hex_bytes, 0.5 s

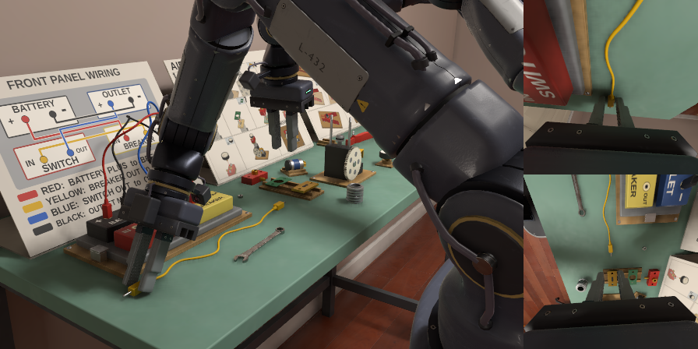R 43 244 959, 8 99 12, -84 0 55, 24. L -170 358 639, -28 86 -42, 83 0 -55, 20. Base. Camera 374, 0 30 95, 100 0 0

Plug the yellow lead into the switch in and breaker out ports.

8027FD80B80C7DA7FEC887EA8017AB8038A47FEFFF800800800
